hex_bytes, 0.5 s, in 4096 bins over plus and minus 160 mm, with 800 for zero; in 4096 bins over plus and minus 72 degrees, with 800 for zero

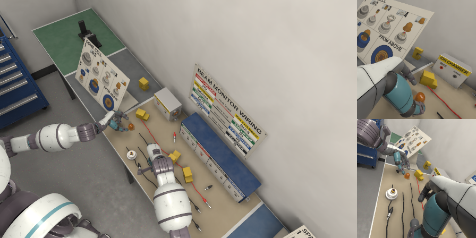R -37 1289 493, -8 100 2, -15 -4 99, 32, tips 24 22 136, 24 94 139, 9 54 93. L -202 1361 740, 77 63 5, 6 1 -100, 33, tips 21 -21 154, 22 -95 155, 9 -54 93. Camera 2293, 7 86 50, 100 -8 0

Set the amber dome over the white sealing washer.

801800800800800800B9A8008008008008008008008008007897FF99D800800800B87800800800800800800800800800
